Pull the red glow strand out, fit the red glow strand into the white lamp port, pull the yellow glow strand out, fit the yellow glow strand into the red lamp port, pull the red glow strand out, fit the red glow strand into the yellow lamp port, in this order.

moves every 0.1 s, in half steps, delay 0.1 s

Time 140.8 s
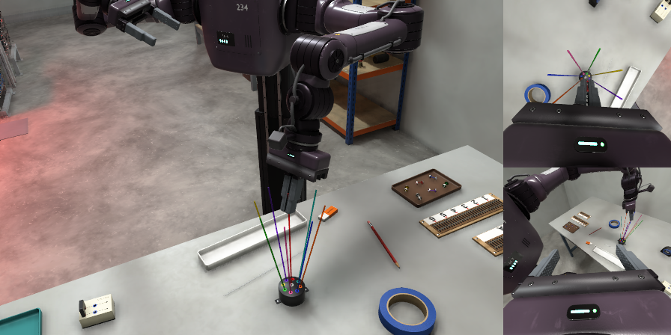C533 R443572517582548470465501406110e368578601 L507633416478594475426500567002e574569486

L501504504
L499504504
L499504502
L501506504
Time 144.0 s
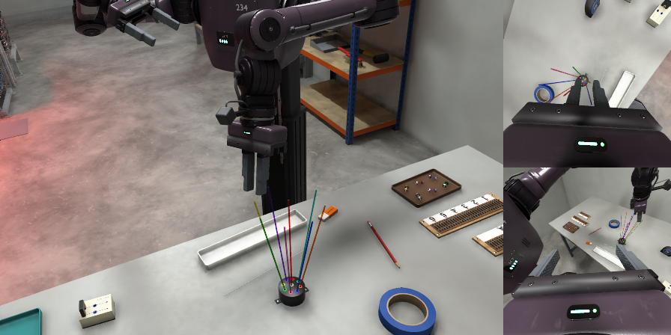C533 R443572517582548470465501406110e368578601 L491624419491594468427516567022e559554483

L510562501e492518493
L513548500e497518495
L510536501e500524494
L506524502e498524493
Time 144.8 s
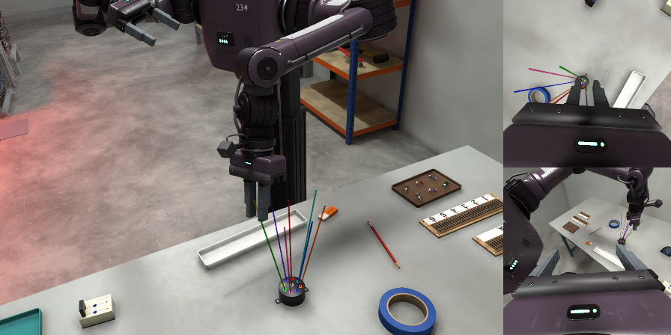C533 R443572517582548470465501406110e368578601 L492639418493594467427518566022e558559482

hold
L501498503
hold
hold
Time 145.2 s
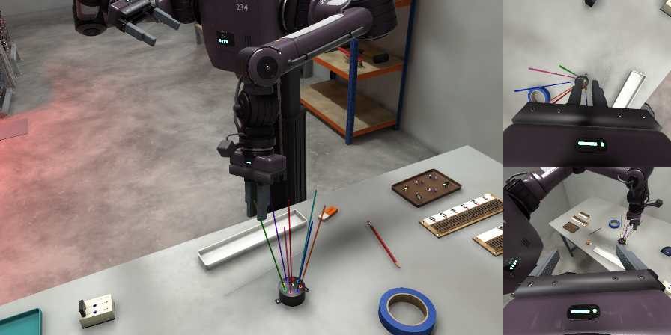C533 R443572517582548470465501406110e368578601 L492639419493594467427518566011e558559482

hold
hold
hold
L499488504
L496476505
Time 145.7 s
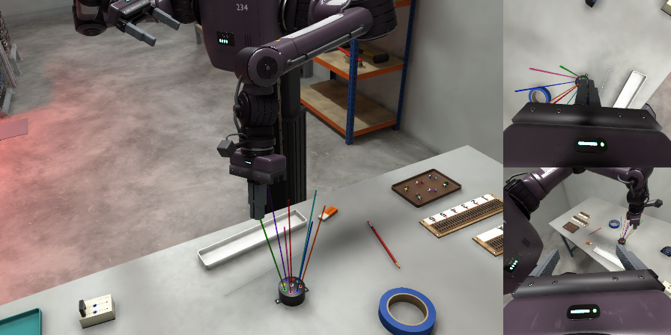C533 R443572517582548470465501406110e368578601 L492639418494594467428519566002e557559482

L492464506
L492462506
L496478505
hold
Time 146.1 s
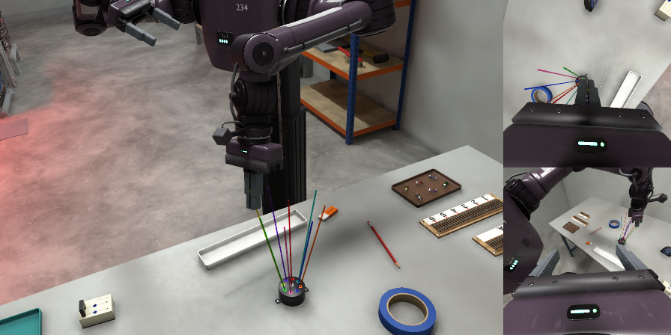C533 R443572517582548470465501406110e368578601 L491632419493594467427518566002e557557482

hold
hold
hold
hold
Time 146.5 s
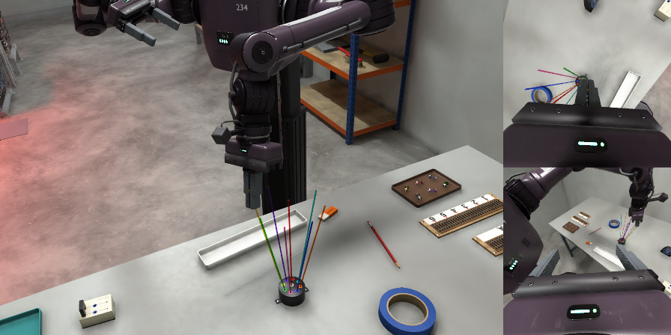C533 R443572517582548470465501406110e368578601 L490632419493594467427518566002e557556482

L503496503
hold
L503498503
hold
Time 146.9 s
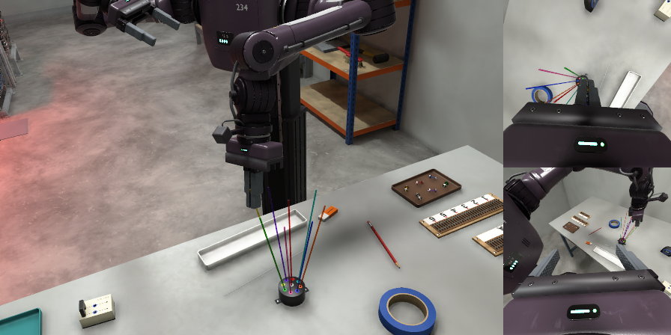C533 R443572517582548470465501406110e368578601 L491632419493594467427518566002e557556482

hold
hold
L511496506499500504500
L522494509498500508500
L537492514496500513500
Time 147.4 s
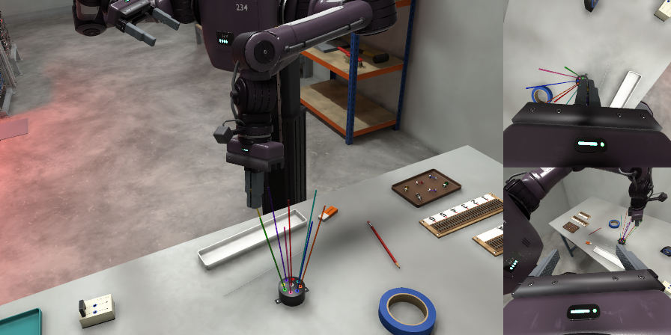C533 R443572517582548470465501406110e368578601 L492632419492594467427518566002e559557482

L549490518494502517500
L551492523494504519500
L550494529490504518500
L545500536486502517500
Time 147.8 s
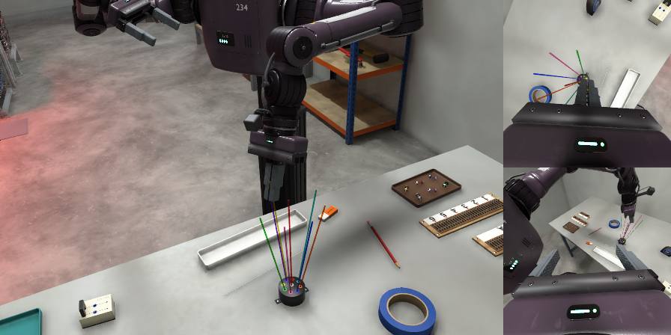C533 R443572517582548470465501406110e368578601 L501630422481591463426512567002e576561489

L537504542485502514500
L524506535489502509500
L517510525494502506500
L509514511497502503500
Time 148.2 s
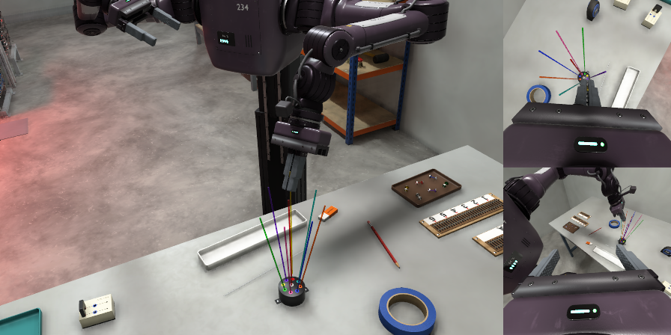C533 R443572517582548470465501406110e368578601 L509631430472584455426511567002e592570500

L503514503
L498508499
hold
hold
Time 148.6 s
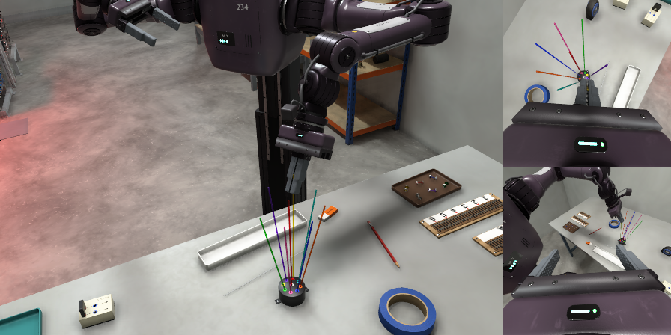C533 R443572517582548470465501406110e368578601 L510634431470583454427511567002e594572502

hold
L501496504
hold
L499500502
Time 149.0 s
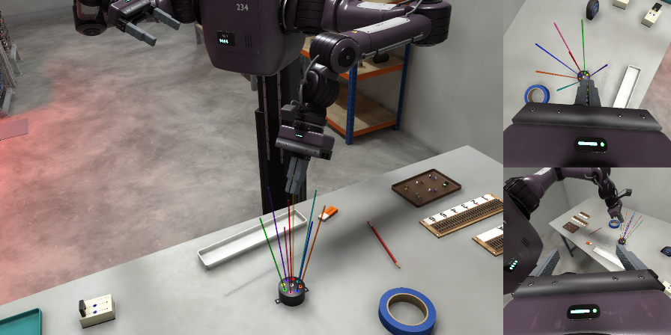C533 R443572517582548470465501406110e368578601 L510634431470583454427511567002e594572503

L500502500
L499504502
L499504502
L499504502
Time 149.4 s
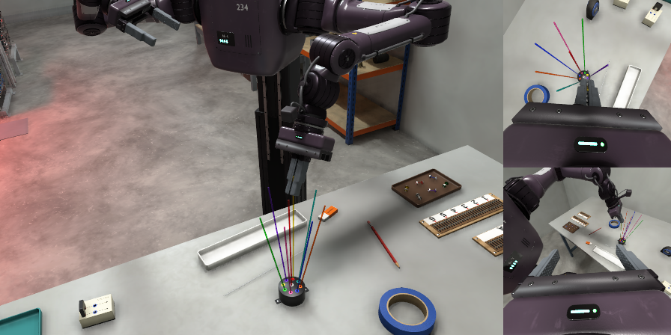C533 R443572517582548470465501406110e368578601 L510635431470583454427511567002e594572502

hold
L499504502
L499506502
L499508502
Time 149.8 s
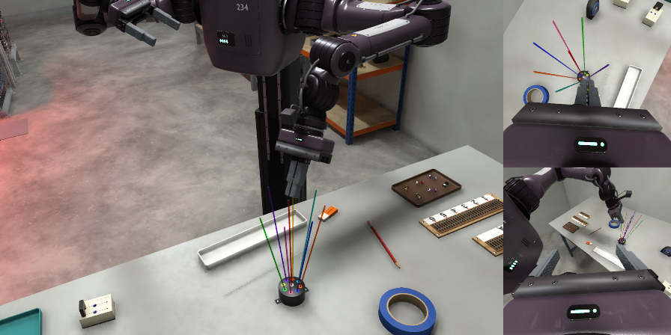C533 R443572517582548470465501406110e368578601 L510636430470583454427511567002e594572502

L499508502
L500508500
L500510500
hold
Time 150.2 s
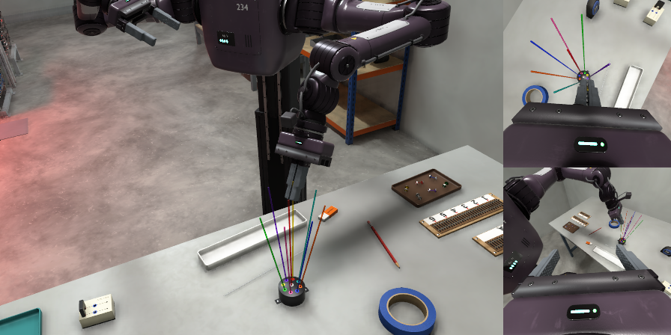C533 R443572517582548470465501406110e368578601 L510638430470583454427511567002e594572502

hold
hold
L501502503500500500520
hold
hold
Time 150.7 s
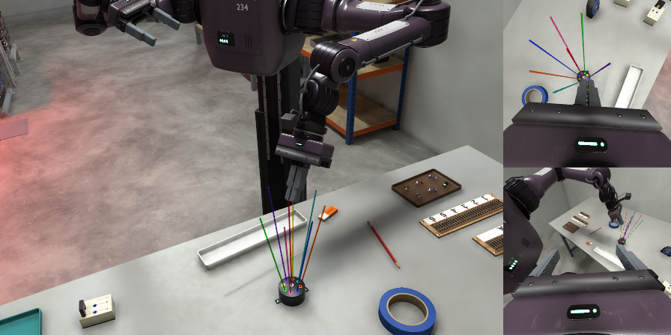C533 R443572517582548470465501406110e368578601 L510638430470583453427511567002e594572502

hold
hold
hold
hold
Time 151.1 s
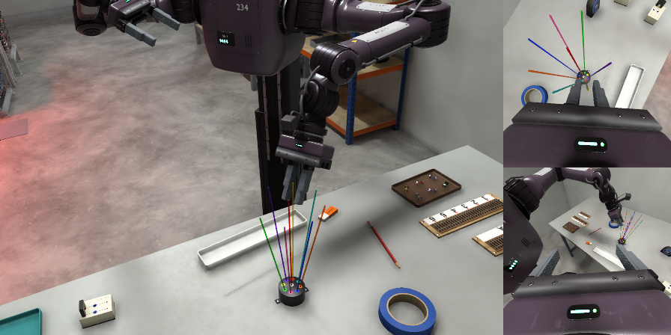C533 R443572517582548470465501406110e368578601 L510639430470583454427511567022e594572502

hold
L501490504
L500480506
L501464511
L502444513
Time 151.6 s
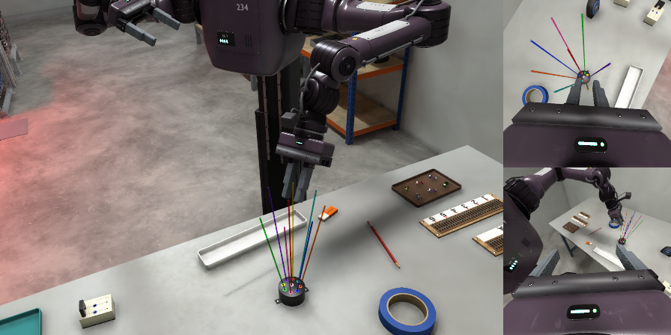C533 R443572517582548470465501406110e368578601 L510637430470583454427511567022e594572502

L499434502502500501500
L494438479508500501500e476470477
L488454454513500500500e454458460
L481472431516498501500e438456450
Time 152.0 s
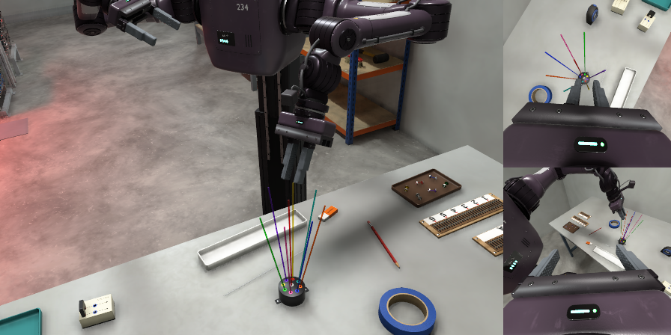C533 R443572517582548470465501406110e368578601 L510624429469584456427509568022e593569501

L482504433516498503500
L490542459510500501500
L499560485
L502552501
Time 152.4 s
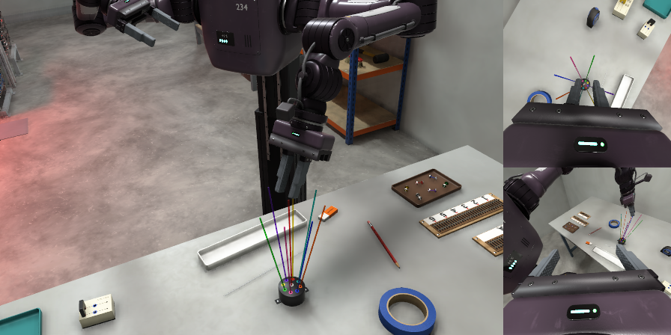C533 R443572516582548470465502406110e368578601 L507626416469588465426500568022e582563492

L503540505
L501530504
L499520504
L497508501
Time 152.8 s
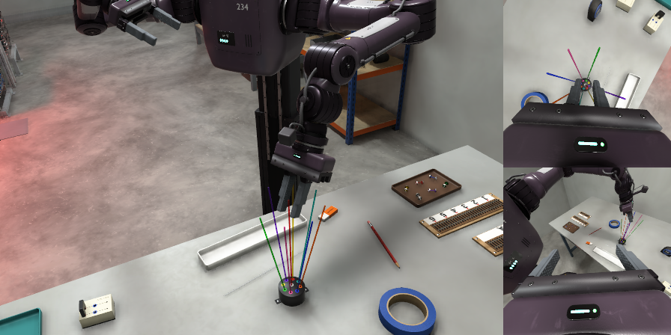C533 R443572517582548470465501406110e368578601 L507636416469588465426500568022e582566492

hold
hold
L501498504500500500478
L501498504
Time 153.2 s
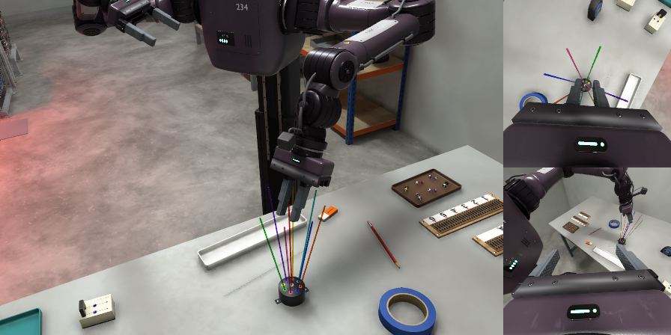C533 R443572517582548470465501406110e368578601 L507637415469588465426500568022e582567492

hold
hold
hold
hold
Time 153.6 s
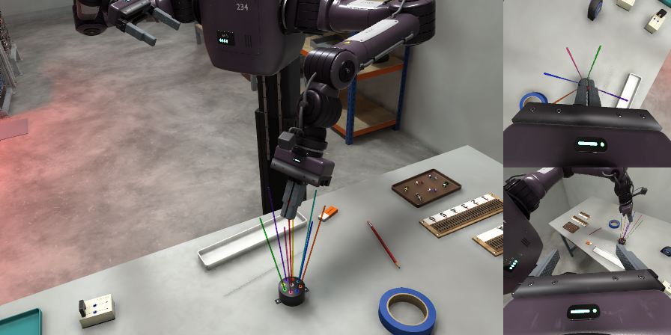C533 R443572517582548470465501406110e368578601 L507637415469588465426500568002e582567492

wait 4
L497498503
hold
hold
hold
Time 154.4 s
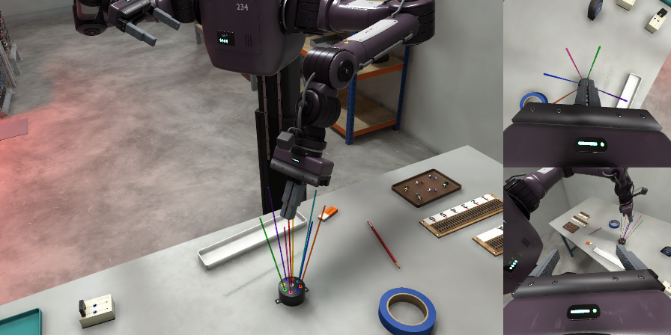C533 R443572517582548470465501406110e368578601 L507637415469588465426501568002e581566491

L499486504
L499474504
L499462504
L499460504
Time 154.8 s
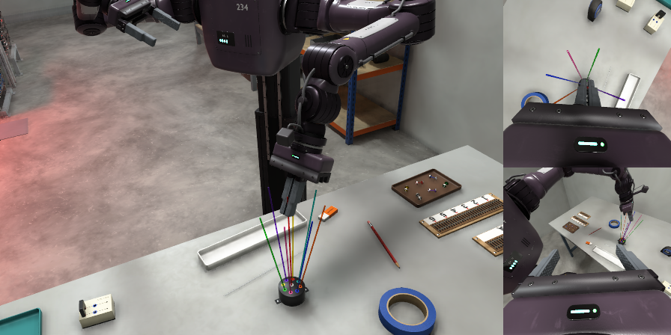C533 R443572517582548470465501406110e368578601 L507634415469589465426501568002e582566492

L501476504
hold
hold
hold
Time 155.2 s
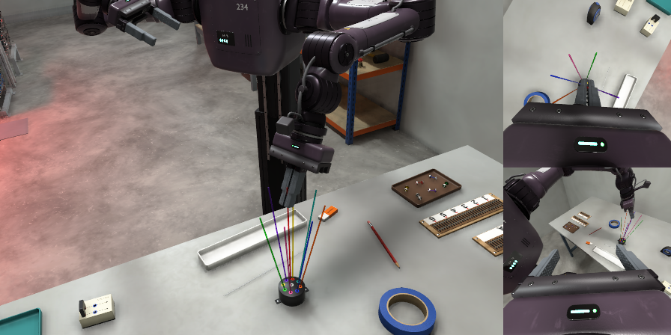C533 R443572517582548470465501406110e368578601 L506630416468588465426500568002e582565492

L492500506499500497500
L480500508498500493500e473486485
L465502510498500487500e457476478
L454502512497500482500
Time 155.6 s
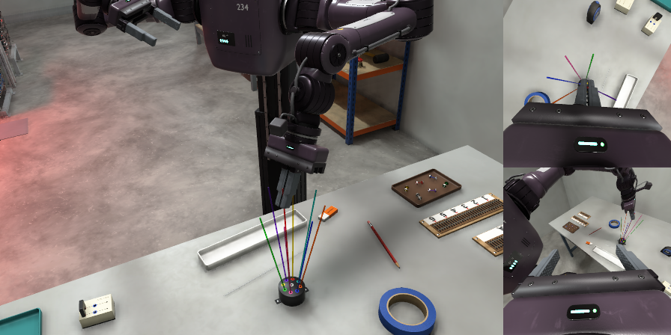C533 R444572517582549470465501406110e368578601 L504630416472589465426503568002e580564491

L449504515495500482500
L451504514495500482500
L465506512496500486500
L479508508497500491500
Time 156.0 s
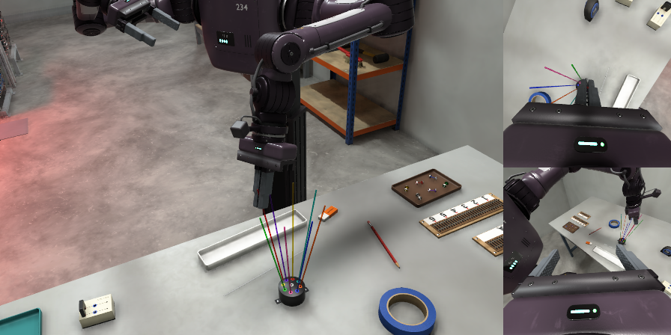C533 R443572517582548470465501406110e368578601 L493632418484591462428515568002e568559485

L494510506
L501512503
L504508501
hold
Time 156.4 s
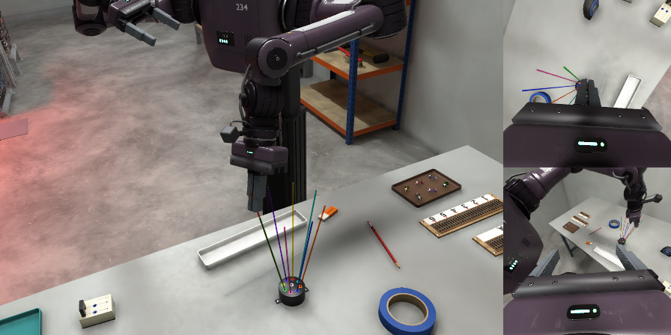C533 R443572517582548470465501406110e368578601 L491634418487591462428518567002e563559483

hold
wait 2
L501500503
L503504503
L503504503
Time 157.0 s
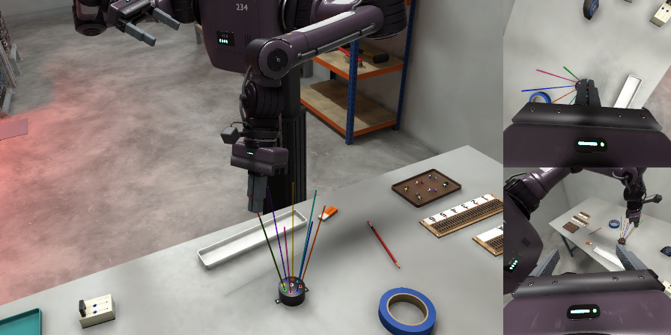C533 R443572517582548470465501406110e368578601 L491635418487591462428518567002e564559483

L501502503
L501502503
L501502503
L501504503
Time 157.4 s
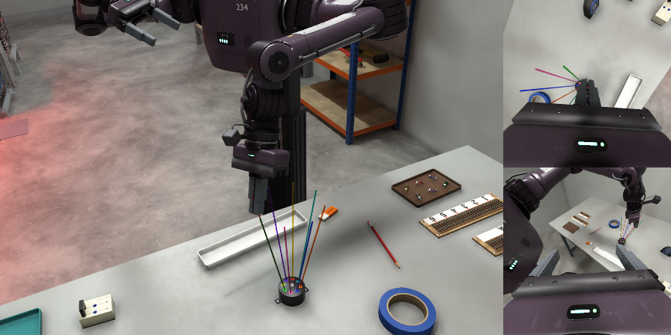C533 R443572517582548470465501406110e368578601 L492636418487591462428518567002e564560483

L503506503
L503508503
L503510503
L501510503
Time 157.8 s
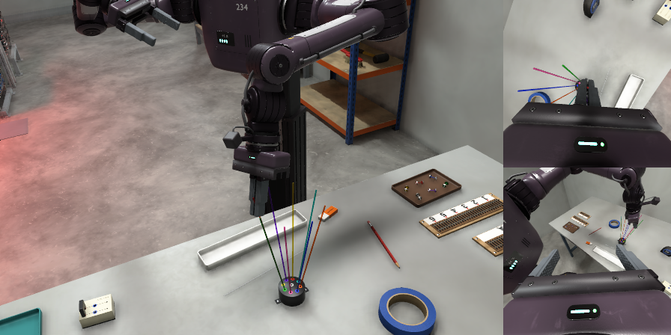C533 R443572517582548470465501406110e368578601 L492637418487591461428518567002e564560483

L501508503
L501506503
hold
L501500503
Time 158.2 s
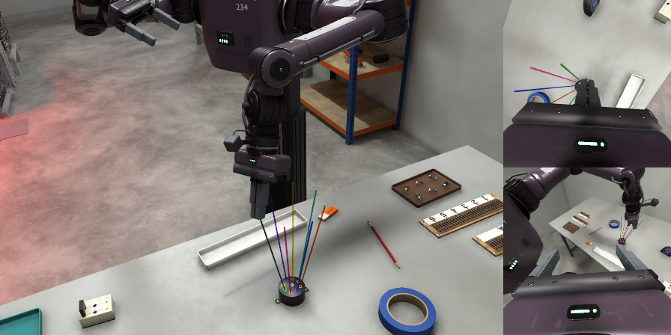C533 R443572517582548470465501406110e368578601 L492639418487591461428518567002e564561483

hold
L501500503502500501520
hold
hold
hold
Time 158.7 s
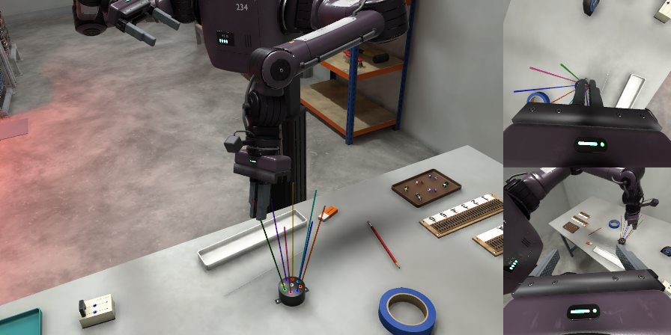C533 R443572517582548470465501406110e368578601 L492639418487591462428518567014e564561483

hold
hold
L499490502
L497480503
L492462504e485480499
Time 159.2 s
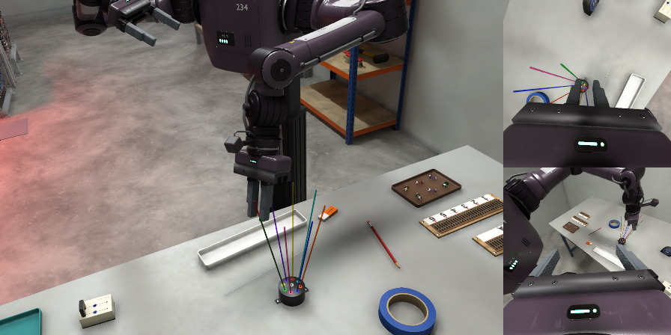C533 R443572517582548470465501406110e368578601 L492639418487592462428517567022e564561483

L489442507
L492430518
L500430538
L514444559500500500524
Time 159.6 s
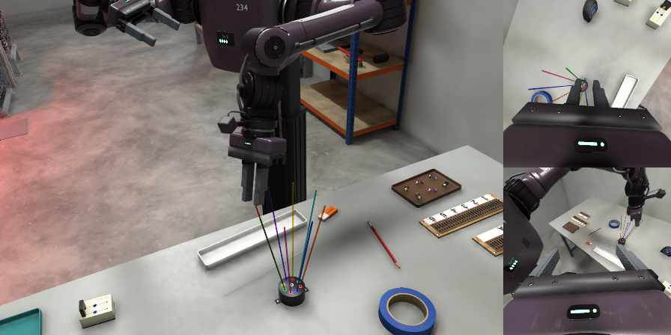C533 R443572517582548470465501406110e368578601 L490627420486592462428517567022e563556484

L527466578e538490519
L532484584501500498540e541484524
L529492579501500498540e534484524
L521496564500500500536e525490519
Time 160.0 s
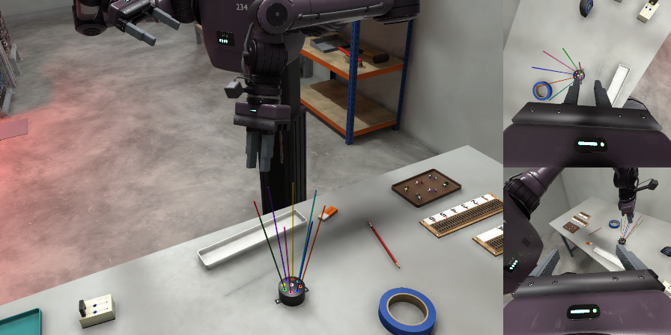C533 R443572517582548470465501406110e368578601 L495619435487591462428518567034e572553489

L513498544e516500509
L508498526
hold
hold
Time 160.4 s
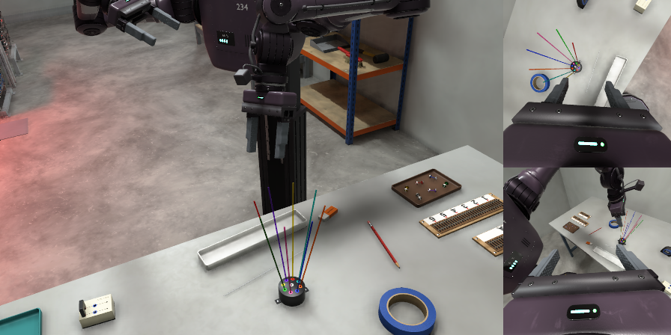C533 R443572517582548470465501406110e368578601 L498618445487591461428518567070e578553492

hold
hold
hold
hold
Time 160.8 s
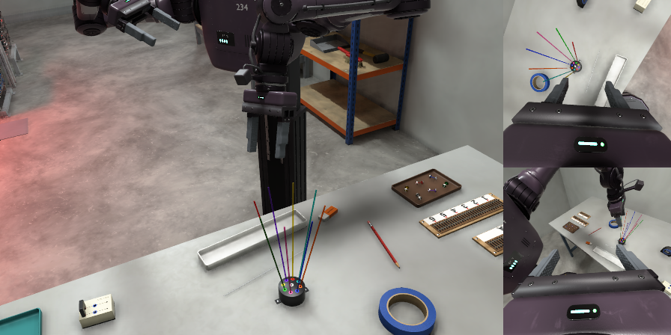C533 R443572517582548470465501406110e368578601 L498618445487591462428518567070e578553492

hold
hold
hold
hold
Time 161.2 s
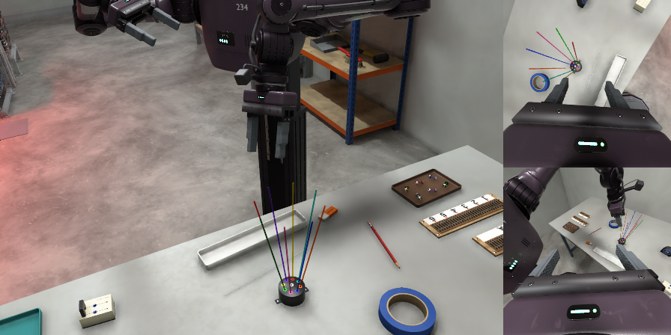C533 R443572517582548470465501406110e368578601 L498618445487591462428518567070e578553492

hold
hold
hold
hold
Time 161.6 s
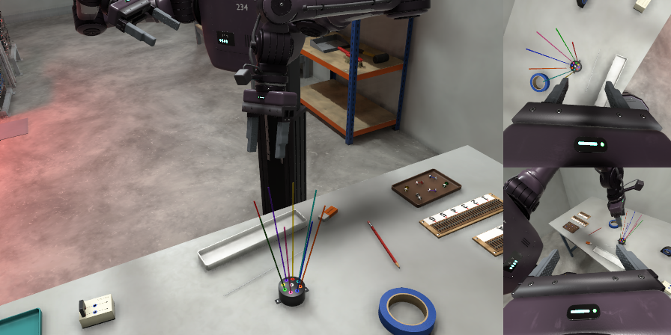C533 R443572517582548470465501406110e368578601 L498618445487591462428518567070e578553492

done
